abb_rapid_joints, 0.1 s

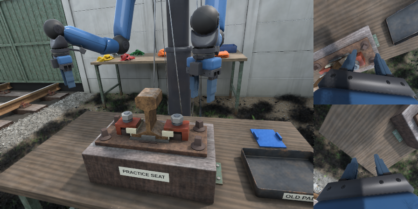R joints 27 11 102 0 -114 7, 450 -402 285, -1 -1 -100, 56 83 -1, 50. L joints -5 15 95 0 -110 -29, 517 177 271, 0 0 -100, 56 83 0, 53. Torso joints 820. Base. Camera 1072 192 486, -87 -27 -40, -27 96 -7
T_ROB_R: MoveAbsJ [26.5,11.5,101.9,-0.5,-113.5,7.4], vmax, fine, tool0;
T_ROB_R: g_MoveTo 50.0;
T_ROB_L: MoveAbsJ [-5.2,14.6,95.3,-0.2,-109.8,-29.2], vmax, fine, tool0;
T_ROB_L: g_MoveTo 52.8;
Set_torso [819.8];
Set_base [0.0,0.0,0.0];

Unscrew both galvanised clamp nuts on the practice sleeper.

T_ROB_R: MoveAbsJ [19.1,11.0,101.9,0.3,-112.8,33.1], vmax, fine, tool0;
T_ROB_L: MoveAbsJ [-6.5,16.0,93.0,-0.2,-108.9,-45.5], vmax, fine, tool0;
T_ROB_L: g_MoveTo 50.6;
Set_base [-0.1,0.1,0.0];
